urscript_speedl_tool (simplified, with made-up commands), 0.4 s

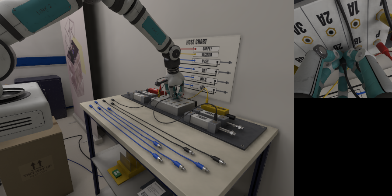R 162 253 834, 19 94 28, 50 -34 80, 6, tips 0 -15 144, 12 -3 146, 6 7 145, -5 7 144, -10 -3 146. Base. Camera 324, 0 30 95, 100 1 0

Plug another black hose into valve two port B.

speedl(in_tool([0.002, 0.003, -0.007, 0.00, 0.00, 0.00]), a=5)
rq_move(231)
set_thumb([0.000, 0.000, 0.000])
set_index([0.000, 0.000, 0.000])
set_middle([0.000, 0.000, 0.000])
set_ring([0.000, 0.000, 0.000])
set_little([0.000, 0.000, 0.000])
set_base([0.000, 0.000, 0.000])
